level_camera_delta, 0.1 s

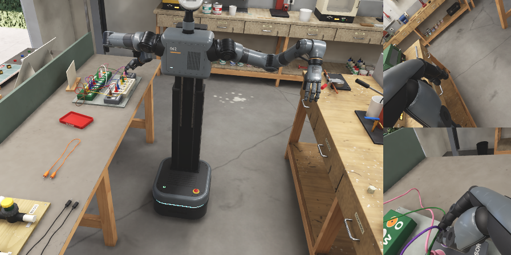R -441 977 2176, -74 65 -20, -10 18 98, 0, tips 18 33 124, 24 51 125, 6 45 63, -13 42 57. L 597 700 1364, 0 100 0, 13 0 99, 96, tips 17 13 122, 29 -106 123, 6 -107 125, -18 -107 121. Base. Camera 1057, 3 56 83, 100 -5 0

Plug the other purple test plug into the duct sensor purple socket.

R498505501500500500500t501517495i499487494m500500500r500499500 L499499502500500500500 B500500500
